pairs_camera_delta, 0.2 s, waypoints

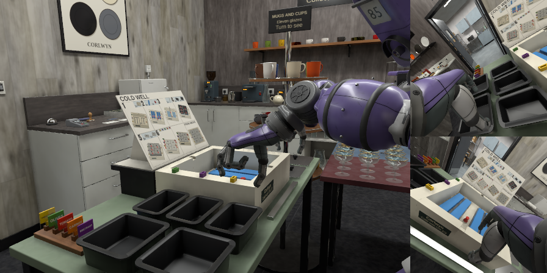R 296 42 1034, -4 97 23, -88 -15 45, 37, tips 14 11 124, 15 83 125, 6 43 75, -10 40 66. L 77 93 670, -17 96 23, 95 22 -21, 45, tips 16 -5 123, 15 -85 120, 6 -44 74, -10 -41 66. Base. Camera 426, -2 -98 -19

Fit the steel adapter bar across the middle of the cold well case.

R: position x=+1 y=+42 z=-24 rotation rx=-0.6 ry=+0.7 rz=-0.8 grip=+1 thumb thumb_x=+0 thumb_y=+0 thumb_z=+0 index index_x=+0 index_y=+0 index_z=+0 middle middle_x=-1 middle_y=+0 middle_z=+0 ring ring_x=+0 ring_y=+0 ring_z=+0 | L: position x=+18 y=+33 z=+31 rotation rx=+1.0 ry=+2.5 rz=+2.8 grip=-12 thumb thumb_x=+0 thumb_y=-11 thumb_z=-16 index index_x=+0 index_y=+5 index_z=-9 middle middle_x=+0 middle_y=+0 middle_z=-1 ring ring_x=+0 ring_y=+0 ring_z=-1
